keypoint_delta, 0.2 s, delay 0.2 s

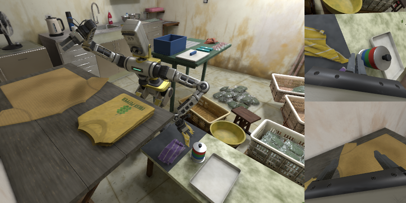R -544 253 978, -75 46 -48, -54 -1 84, 110. L 274 887 838, 61 78 -14, 15 -29 -95, 4. Base. Camera 1003, -1 56 83, 100 2 0

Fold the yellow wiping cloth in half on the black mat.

R500500500 L508502501491509501474518521 B500500500
